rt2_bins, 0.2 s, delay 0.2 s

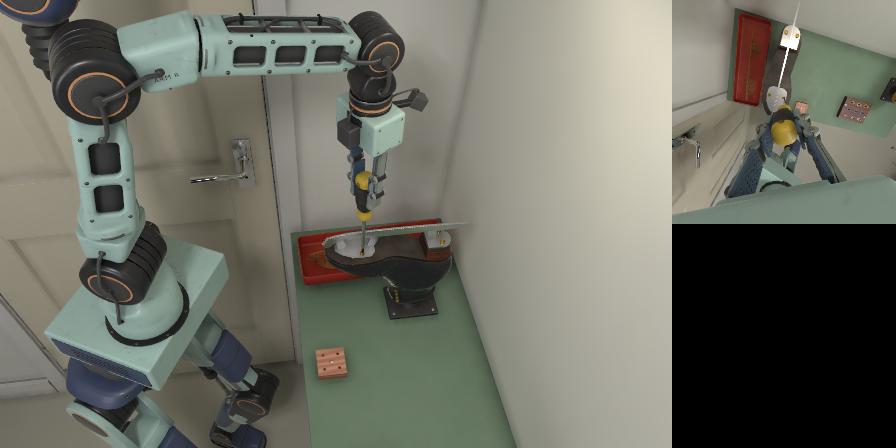R 354 258 1199, 1 -1 -100, 84 -54 1, 32. Base. Camera 539 -384 1891, -23 61 -76, 94 35 0

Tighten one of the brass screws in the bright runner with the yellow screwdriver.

0 128 128 128 128 129 213 255 128 128 128
